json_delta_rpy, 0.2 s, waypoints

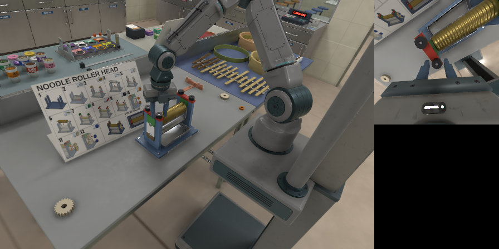R 429 210 193, 0 0 -100, -48 -88 0, 36. Base. Camera -50 713 717, 44 -64 -63, -76 -64 12

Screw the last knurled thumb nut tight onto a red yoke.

{"arm": {"position": {"x": 0.1, "y": 0.0, "z": -0.9}, "rotation": {"roll": 0.0, "pitch": 0.0, "yaw": 5.0}}, "base": {"forward": 0.1, "left": 0.0, "turn_left": 0.0}}
